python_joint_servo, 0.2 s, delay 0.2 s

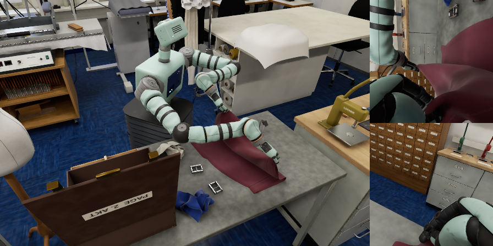R joints 70 45 -49 69 59 -72 112, 725 -233 148, 33 38 -87, 75 -66 -1, 0, tips 13 50 97, 18 38 101, 4 48 105. L joints 89 26 -69 124 80 -130 87, 426 -31 210, 51 39 -76, -61 79 0, 0, tips 13 -39 101, 17 -51 105, 4 -48 105. Torso joints 232. Base. Camera 684 -1086 935, -34 72 -61, 91 42 -2
right.servo_j([1.213, 0.785, -0.847, 1.211, 1.024, -1.258, 1.947])
right.gripper.move(0.000)
right.move_thumb(0.013, 0.050, 0.097)
right.move_index(0.018, 0.038, 0.101)
right.move_middle(0.004, 0.048, 0.105)
left.servo_j([1.550, 0.460, -1.213, 2.170, 1.401, -2.274, 1.510])
left.gripper.move(0.000)
left.move_thumb(0.013, -0.039, 0.101)
left.move_index(0.017, -0.051, 0.105)
left.move_middle(0.004, -0.048, 0.105)
torso.move(0.232)
base.move(0.000, 0.000, 0.000)

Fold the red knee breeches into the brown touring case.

right.servo_j([1.226, 0.772, -0.847, 1.191, 1.024, -1.264, 1.949])
right.move_thumb(0.017, 0.066, 0.085)
right.move_index(0.016, 0.027, 0.094)
right.move_middle(0.004, 0.036, 0.099)
left.servo_j([1.548, 0.478, -1.202, 2.173, 1.399, -2.263, 1.490])
left.move_thumb(0.018, -0.064, 0.085)
left.move_index(0.016, -0.027, 0.094)
left.move_middle(0.004, -0.038, 0.099)
base.move(0.000, 0.000, 0.001)
